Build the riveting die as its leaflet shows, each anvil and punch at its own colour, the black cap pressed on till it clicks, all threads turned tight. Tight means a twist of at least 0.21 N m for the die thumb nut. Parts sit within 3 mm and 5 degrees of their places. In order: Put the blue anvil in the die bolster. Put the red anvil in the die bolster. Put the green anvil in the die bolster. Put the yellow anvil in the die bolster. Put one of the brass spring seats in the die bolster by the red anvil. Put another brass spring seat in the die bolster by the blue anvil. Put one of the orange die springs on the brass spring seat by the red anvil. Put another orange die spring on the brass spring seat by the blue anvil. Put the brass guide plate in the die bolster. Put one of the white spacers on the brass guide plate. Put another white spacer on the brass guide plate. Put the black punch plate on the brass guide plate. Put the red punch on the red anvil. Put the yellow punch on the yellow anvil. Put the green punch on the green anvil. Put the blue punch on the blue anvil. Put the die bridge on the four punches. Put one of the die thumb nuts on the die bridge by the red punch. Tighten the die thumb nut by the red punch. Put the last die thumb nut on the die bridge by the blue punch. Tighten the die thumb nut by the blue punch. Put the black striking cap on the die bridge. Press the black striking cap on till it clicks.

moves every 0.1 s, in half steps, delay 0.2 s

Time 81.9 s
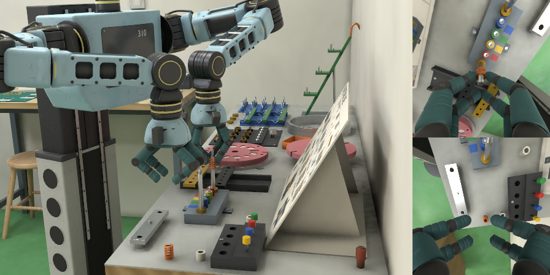C515 R478584495500600500593500464026t519479609i519521609m481521609r481480609e405520473 L498593559500600500402500481012t519514631i519485631m481493628r481507628e537511618

L499550504
L498532503
L499516502
hold
hold
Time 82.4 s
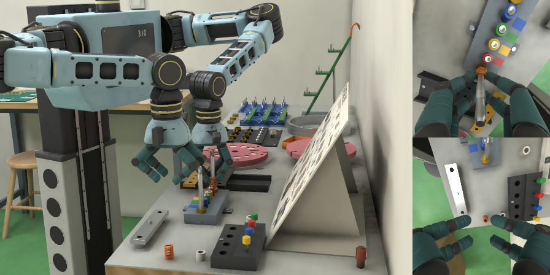C515 R478584495500600500593500464026t519479609i519521609m481521609r481480609e405520473 L498602559500600500402500481012t519514631i519485631m481493628r481507628e537516616

hold
Rt500498503i500502503m500502502r500498503
Rt500489513i500511513m500511513r500488513
Rt500475521i500528521m500528521r500472522
Rt500462518i500538519m500538519r500462519
Rt500468509i500533510m500533510r500467510
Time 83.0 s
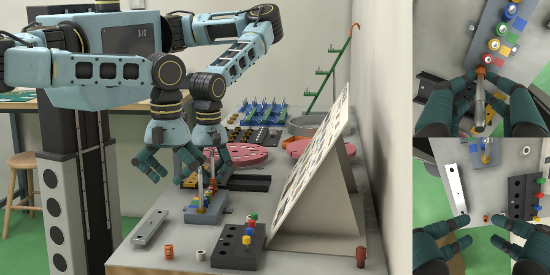C515 R478584495500600500593500464039t519472618i519527617m481527617r481473616e405520473 L498603559500600500402500481012t519514631i519485631m481493628r481507628e537516616

Ri500519503m500518503r500481503
Rt500493500i500510500m500510500r500490500
Rt500498500
hold
R500498500t500512500i500489500m500489500r500511500 Lt500497499i500505498m500501500r500499500
